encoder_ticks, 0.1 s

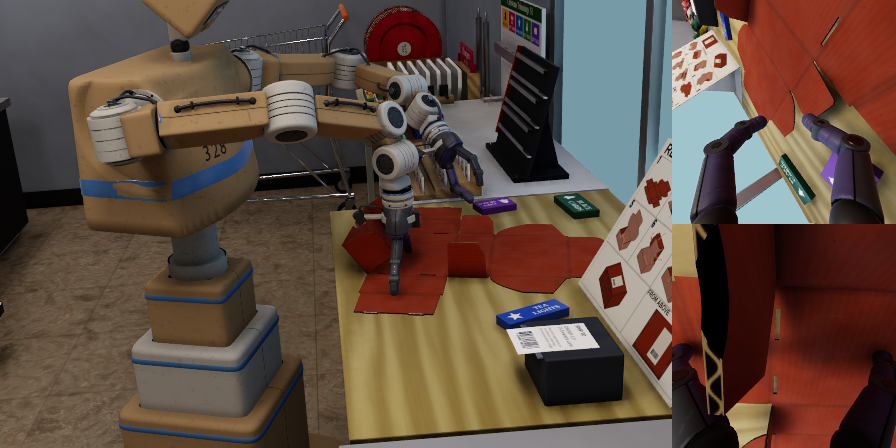R joints 99 -13 -121 50 -67 24 63, 464 -55 -4, 1 0 -100, -7 100 0, 126, tips 0 -102 126, 0 103 128. L joints 82 54 -90 92 -29 3 79, 566 233 82, 56 -57 -60, -42 43 -80, 41, tips 0 29 146, 0 -28 146. Torso joints 425. Base. Camera 807 -1560 669, -28 90 -34, 96 27 -7
3170,1900,671,2623,1283,2324,2764,126,0,-102,126,0,103,128,2977,2667,1021,3089,1721,2082,2948,41,0,29,146,0,-28,146,425,0,0,2048

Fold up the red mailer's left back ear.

3159,1865,642,2588,1272,2337,2761,126,0,-100,128,0,96,133,2940,2669,1016,3058,1756,2102,2913,40,0,28,146,0,-28,146,425,0,0,2048
